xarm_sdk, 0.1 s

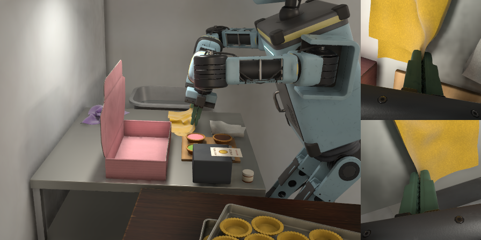R 409 -171 46, 20 0 -98, 98 -1 20, 2. L 411 25 46, 20 0 -98, -98 2 -20, 2. Base. Camera 460 1450 580, 0 -94 -35, -100 -1 3
right.set_servo_cartesian([409.4, -170.7, 46.3, 168.3, -0.1, 89.1])
right.set_gripper_position(15)
left.set_servo_cartesian([411.0, 24.9, 46.4, -168.5, 0.4, -91.2])
left.set_gripper_position(16)
base.move(0.0, 0.0, 0.0)

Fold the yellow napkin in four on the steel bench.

right.set_servo_cartesian([397.1, -171.0, 36.6, 166.1, 0.4, 89.1])
right.set_gripper_position(0)
left.set_servo_cartesian([398.4, 24.8, 37.0, -166.8, 0.4, -91.2])
left.set_gripper_position(7)
